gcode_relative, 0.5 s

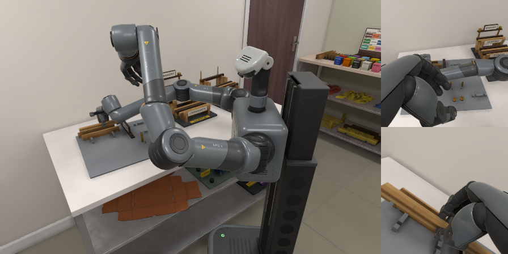R 797 -248 125, 21 -18 -96, 57 -77 27, 12, tips 17 33 123, 25 61 124, 6 61 124, -14 61 121. L 467 -3 447, -40 -34 -85, -76 64 10, 29, tips 17 -24 123, 26 -70 125, 6 -70 124, -15 -70 121. Base. Camera 217 874 728, 9 -87 -48, -100 -8 -3

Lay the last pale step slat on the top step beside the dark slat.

T1 G91 G1 X-78.4 Y-93.0 Z60.5 A-1.1 B-0.9 C1.2 S0.0
T2 G91 G1 X0.0 Y0.0 Z0.0 A0.0 B0.0 C0.0 S29.1
